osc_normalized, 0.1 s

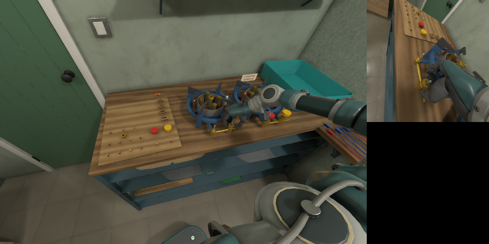R 398 -456 72, -1 -1 -100, 79 61 -1, 35, tips 15 21 124, 23 72 125, 7 72 125, -10 40 66, -21 39 60. Base. Head -28 48. Camera 120 -43 583, 59 -31 -75, -47 -88 0

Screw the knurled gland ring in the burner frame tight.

[-0.001, -0.003, -0.001, 0.001, -0.003, 0.322, 0.27, 0.000, 0.000, 0.000, 0.000, 0.000, 0.000, 0.000, 0.000, 0.000, 0.000, 0.000, 0.000, 0.000, 0.000, 0.000, 0.000, 0.000, 0.000, 0.000, 0.000]
